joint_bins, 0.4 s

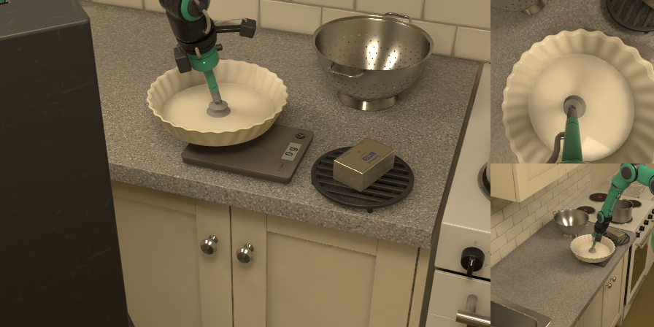R joints 63 42 30 87 12 3 -147, 289 -441 63, 15 -27 -95, -94 27 -23, 0. Torso joints 937. Camera -917 58 857, 75 -34 -57, -42 -91 -1

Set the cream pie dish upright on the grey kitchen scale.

145 136 153 97 136 126 121 0 128
